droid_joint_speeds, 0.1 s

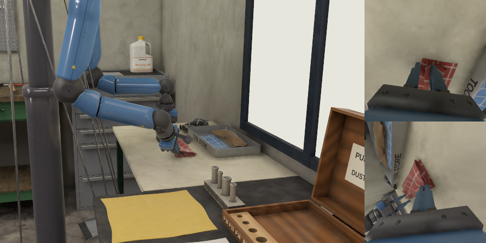R joints 1 -23 97 48 -55 -168, 365 -86 830, 42 60 -68, -39 -56 -73, 2. L joints -13 -7 96 0 -89 -81, 383 145 821, 0 0 -100, 100 -7 0, 28. Torso joints 786. Base. Camera -31 -1522 1289, 27 93 -23, 96 -28 1

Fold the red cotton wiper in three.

[0.00, 0.00, 0.00, 0.00, 0.00, 0.00, 1.00, 0.00, -0.02, 0.08, 0.00, -0.06, 0.00, 0.70, 0.000, 0.000, 0.000, 0.00]
